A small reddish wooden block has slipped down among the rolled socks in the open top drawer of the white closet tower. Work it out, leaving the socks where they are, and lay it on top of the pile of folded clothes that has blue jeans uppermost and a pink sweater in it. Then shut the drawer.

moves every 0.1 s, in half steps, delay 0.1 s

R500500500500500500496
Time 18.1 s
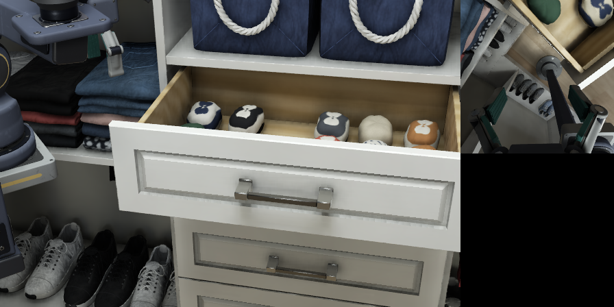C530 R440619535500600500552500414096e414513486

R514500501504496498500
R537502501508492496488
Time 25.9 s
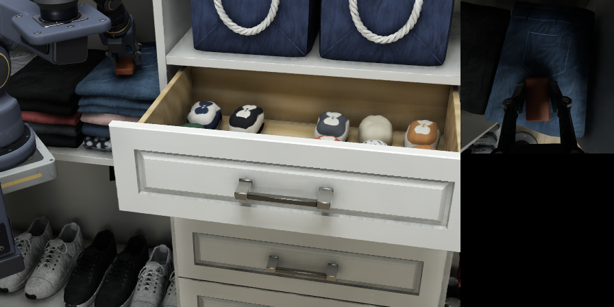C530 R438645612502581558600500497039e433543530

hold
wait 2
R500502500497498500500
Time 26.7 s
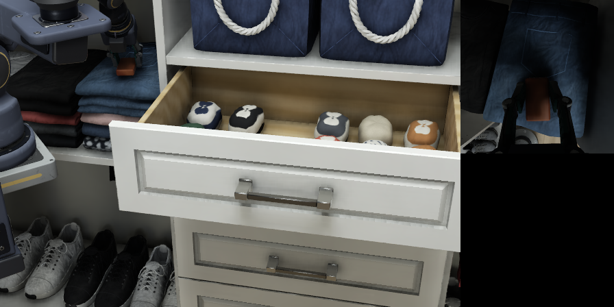C530 R438647613501584555600500498039e430543532

R500512500
R500512500
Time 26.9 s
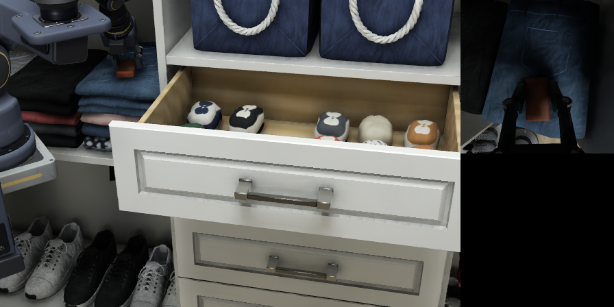C530 R438648613501584555600500498039e431544532

R500510500
R500510500
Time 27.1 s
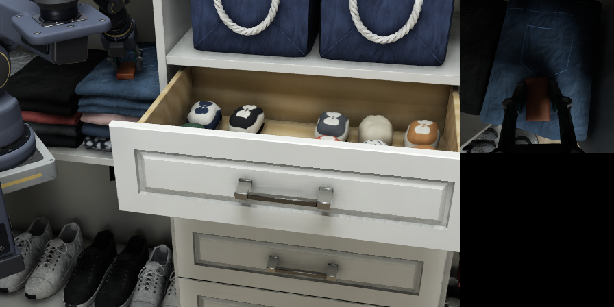C530 R438649613501584555600500498039e431545533

R500512500
R500514500
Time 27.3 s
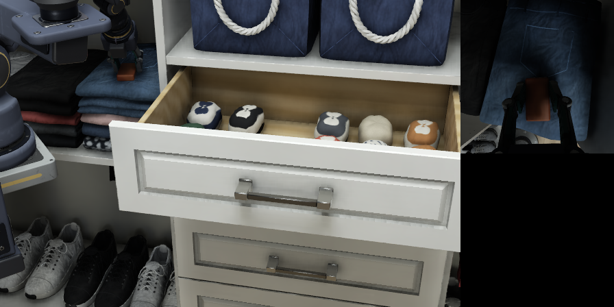C530 R438650613501584555600500498039e431545533

R500516500
R500516500
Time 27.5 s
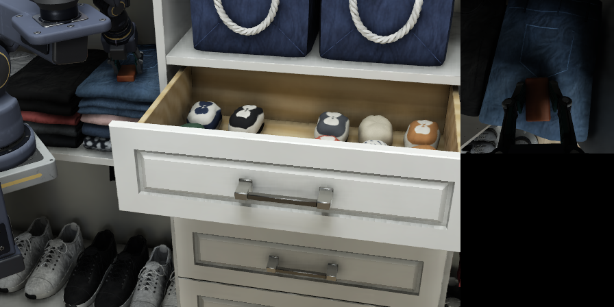C530 R438651613501584555600500498039e432546534

R500516500
R500498500
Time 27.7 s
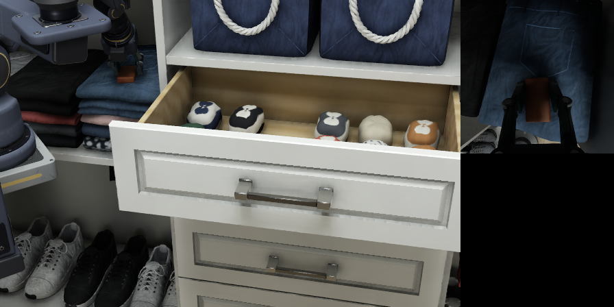C530 R438652613501583555600500498039e433547534

hold
hold
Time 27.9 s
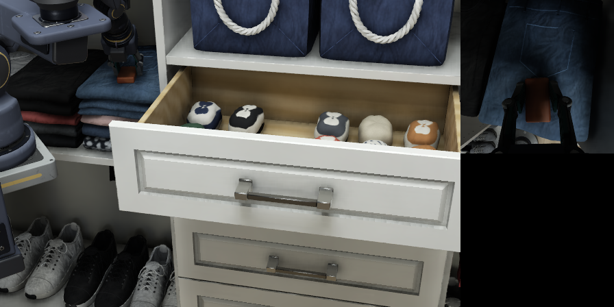C530 R438651613501584555600500498039e432547534

hold
hold
hold
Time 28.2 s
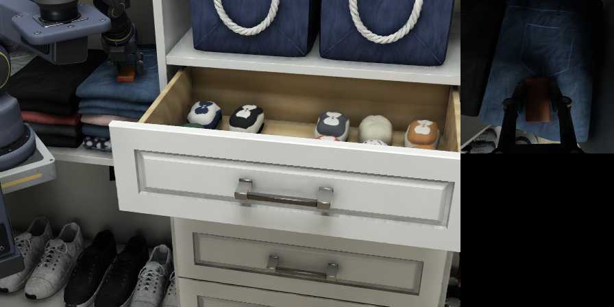C530 R438651613501584555600500498039e432546534

R500500500500500500521
hold
hold
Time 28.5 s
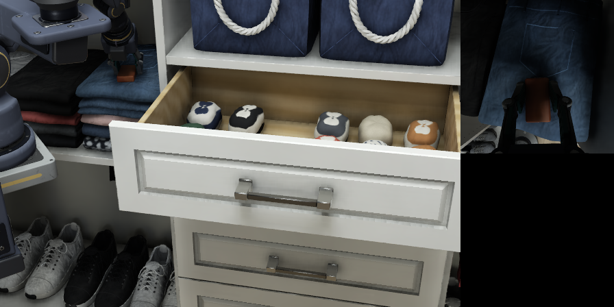C530 R438651613501584555600500498039e432546534

hold
R500502500
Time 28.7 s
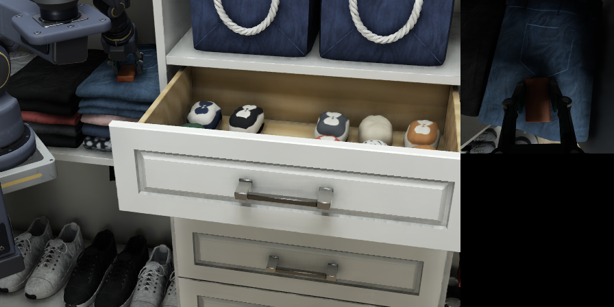C530 R438651613501584555600500498039e432546534

hold
hold
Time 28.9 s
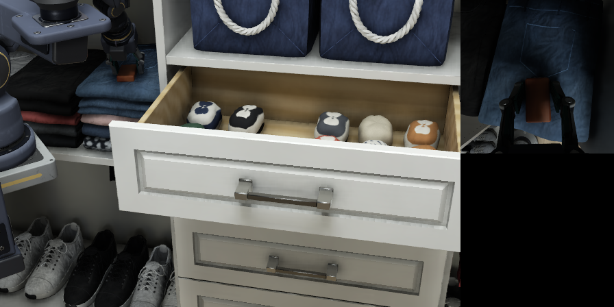C530 R438651613501584555600500498049e432546534

hold
hold
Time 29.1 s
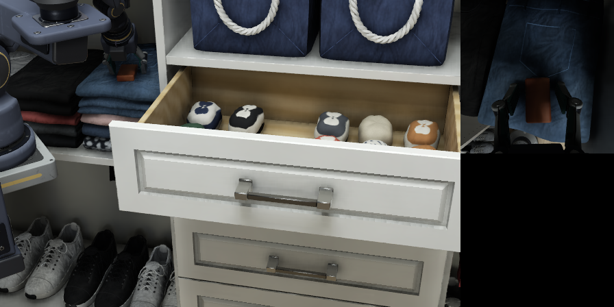C530 R438651613501584555600500498060e432546534

hold
hold
hold
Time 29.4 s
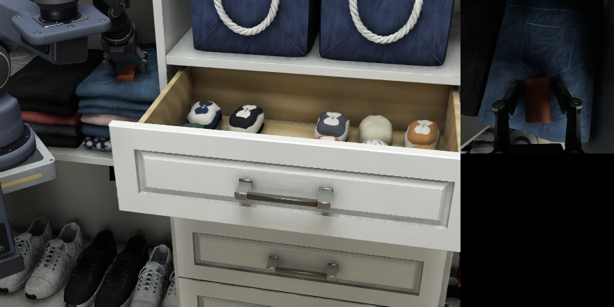C530 R438651613501584555600500498060e432546534

R499490479
R499478454
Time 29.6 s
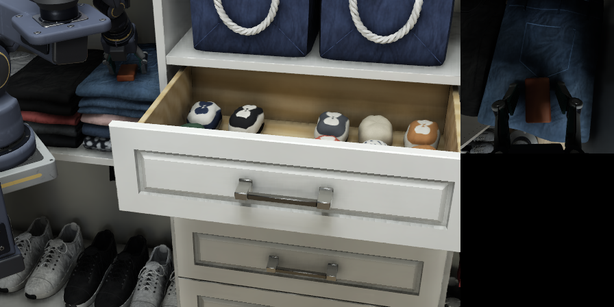C530 R438651612501584555600500498060e432546534

R495470434
R489468419497500500500
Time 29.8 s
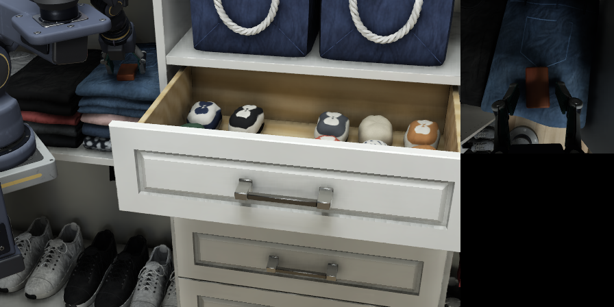C530 R438648606501584555600500498060e434543530

R482468408493502502500
R475470403492504504497
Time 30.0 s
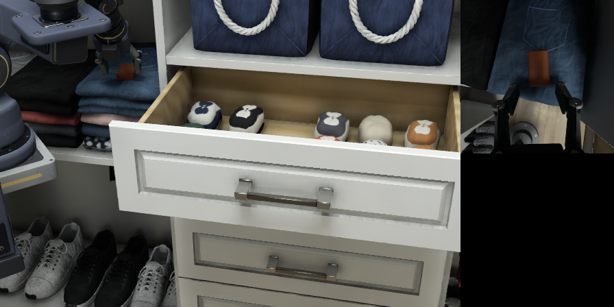C530 R436644596501584554600500497060e435537524

R479470401490504503500
R488470400489506502492
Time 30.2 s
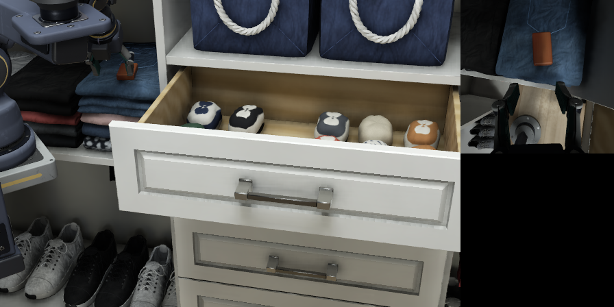C530 R434641585501586551600501496060e434531517

R505470401487508498500
R524470403485510496483
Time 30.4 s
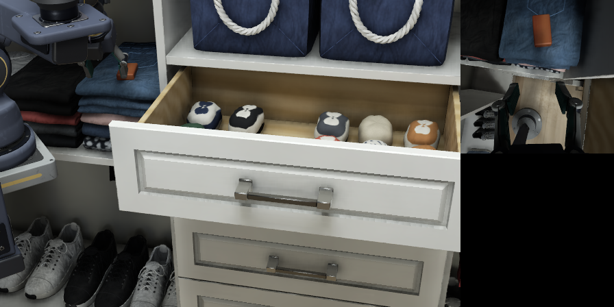C530 R433637574502588548600501493059e431525510

R540470407484512495500
R552470414483514492485
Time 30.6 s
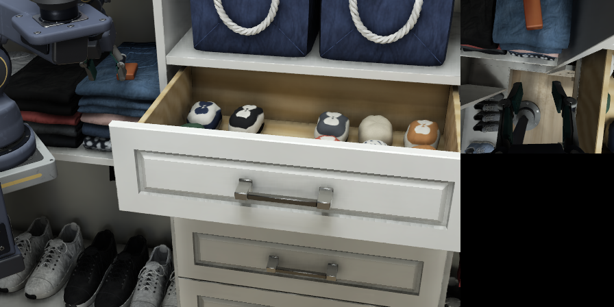C530 R436634564506590543599499489045e426520502

R560470417484516491500
R566472417484516491487
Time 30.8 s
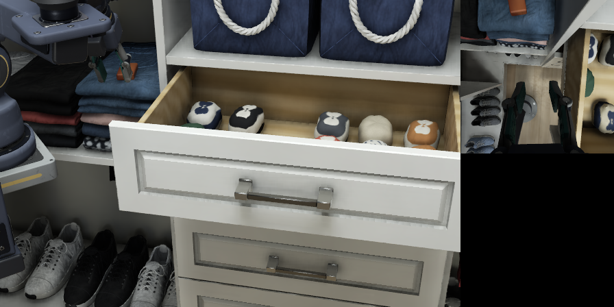C530 R442630554511592537599495484036e420517496

R567476418486514492500
R570482418487514490490
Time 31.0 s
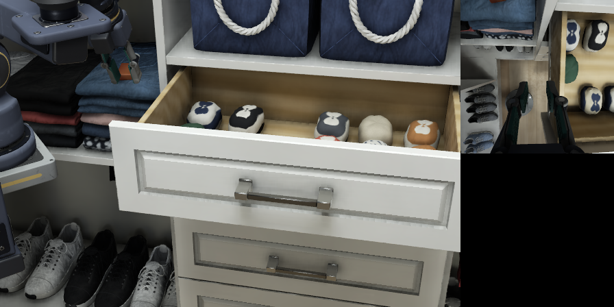C530 R449627545516594532597491479027e416514491

R571486416489514492500
R567488415490512493492
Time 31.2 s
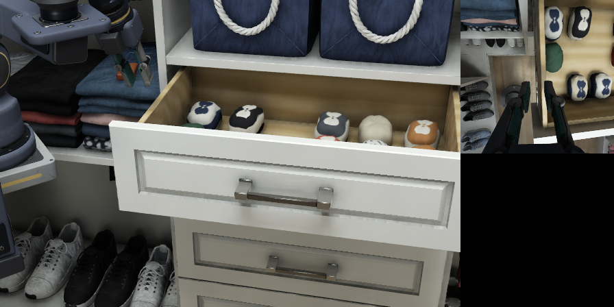C530 R456625536520594527596487475021e415513487

R567492415492510494500
R568496414494510495495
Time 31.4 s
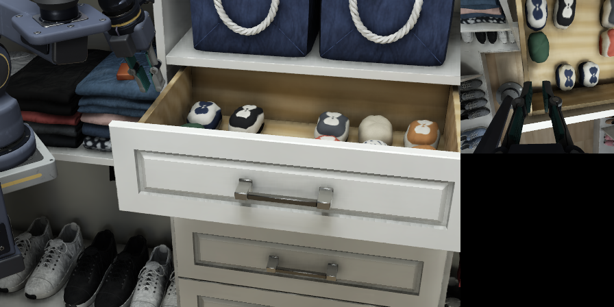C530 R463624527523594524594484471015e414513483

R566498412495510496500
R565500411495510496497
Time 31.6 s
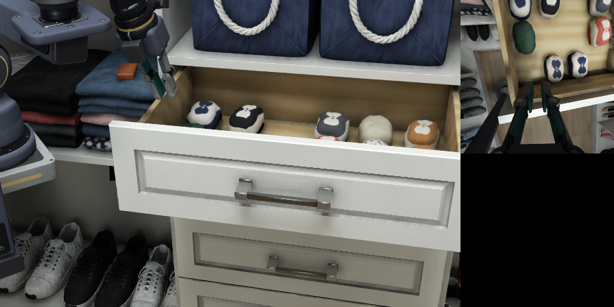C530 R470624517525594521593482468012e415513481

R565502411497508498500
R566504412497508498500
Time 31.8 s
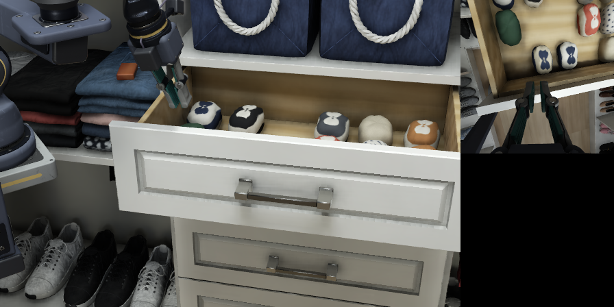C530 R477624508526595519592481465009e416513479

R566506412497508498500
R564506413497508498500
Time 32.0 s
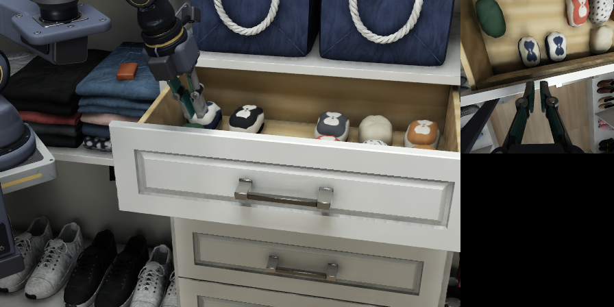C530 R484624498527594518591481463009e420513479

R564508413498508499500e551512506
R564514416498508499491
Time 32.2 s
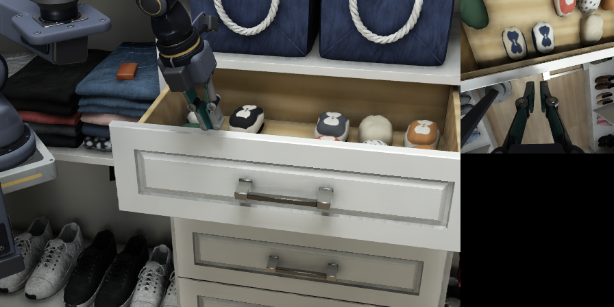C530 R491625488528594517590480460009e425514479

R561532426497508498500
R559550439498508499500
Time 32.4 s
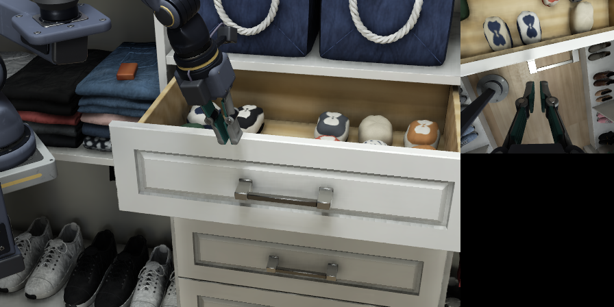C530 R498627479529594516588480458009e431516480

R553570457498508499500
R543582477501508498500
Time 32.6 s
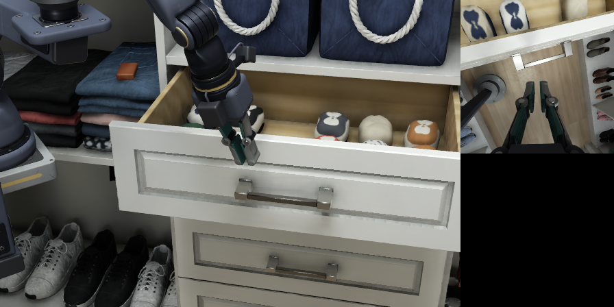C530 R504633473529594514587480455007e441520479

R532588491501508498500
R524586501500506500500
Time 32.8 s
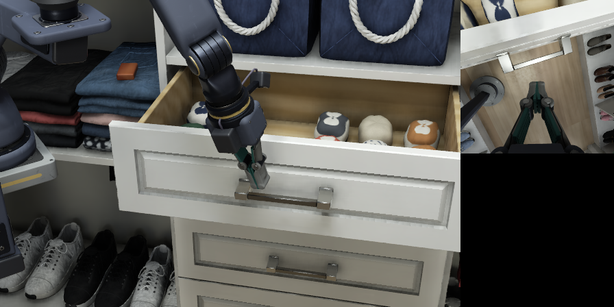C530 R508643471530594514586480453000e451525476

R518568506500504500500e553544470
R511546506e534532475
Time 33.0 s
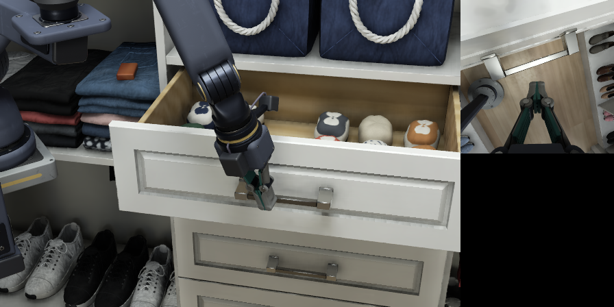C530 R511652471530595513585480451000e459531472

R508522503e516516485
R502506501
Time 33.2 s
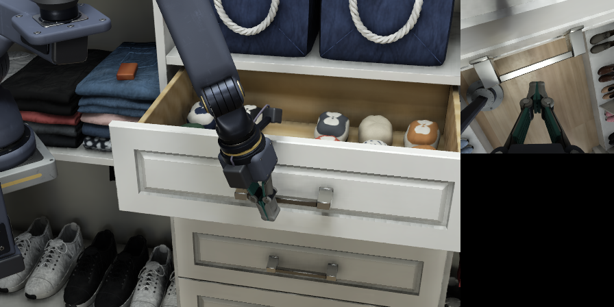C530 R512656472530594513585480450000e463535469

hold
hold
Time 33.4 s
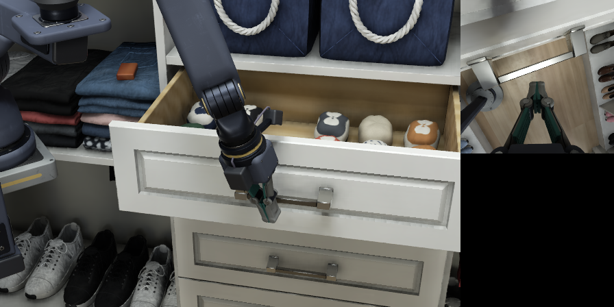C530 R512657472530594513585480451000e463535468

R504498515
R508498529502502501500
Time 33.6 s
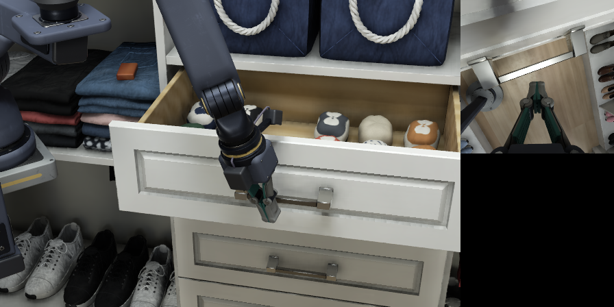C530 R512657472530594513584480450000e463535468

R511500538
R512500547
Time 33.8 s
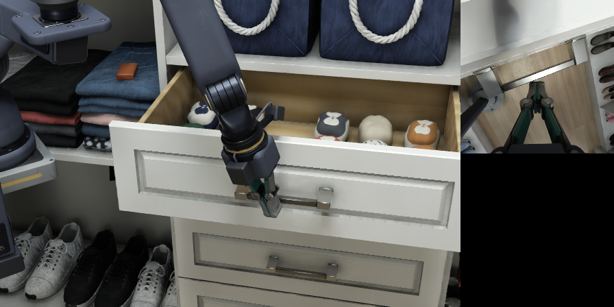C530 R513656476530594514584481450000e464535471

R518498569503498500500
R521498589506498499500
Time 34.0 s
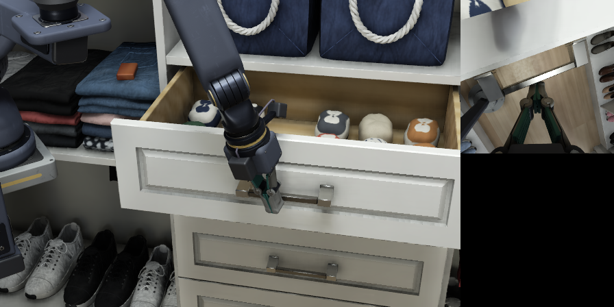C530 R514657480530595513584480449000e464536475

R524498594
R525498597504498498500
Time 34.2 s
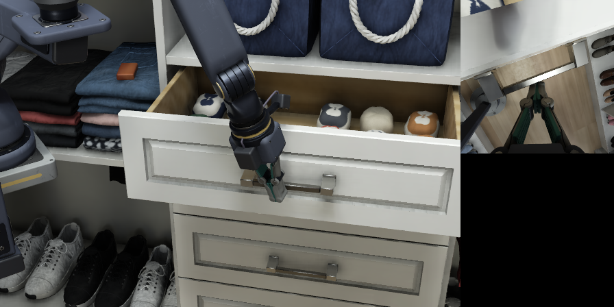C530 R516657488530594514584481449000e464536481

R525498599505498496500
R524498598507500498500
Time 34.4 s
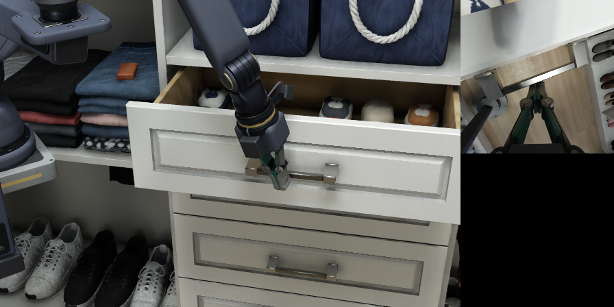C530 R519657498530594514584481450000e464538489

R525498599
R525498599
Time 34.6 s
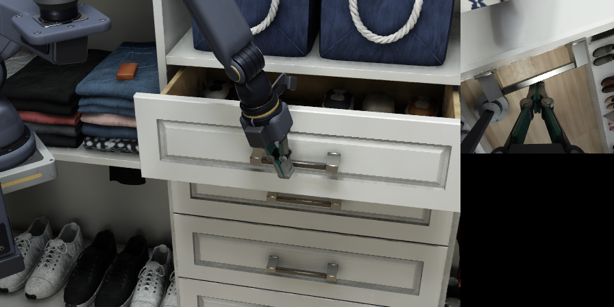C530 R521657507531594516584481449000e463540496

R525498599504498498500
R525498597507498498500
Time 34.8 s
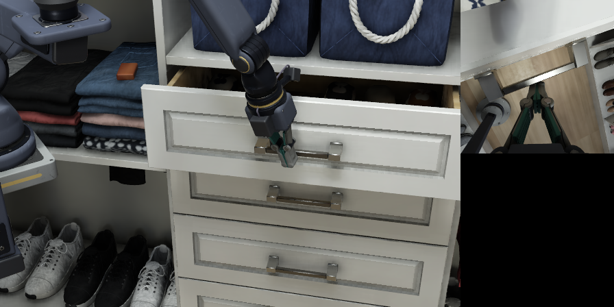C530 R523657517530594516584481449000e462543505

R523498595e483532560
R523498593505500496500e481536561
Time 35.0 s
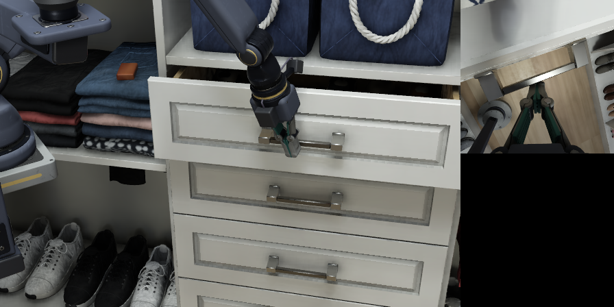C530 R526657526531594517584482450000e460546511

R520496583e484532548
R518496569504500498500
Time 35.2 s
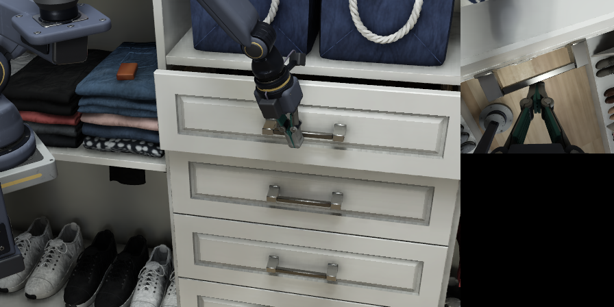C530 R528657534531593518584482449000e458550518

R513496552
R511496538
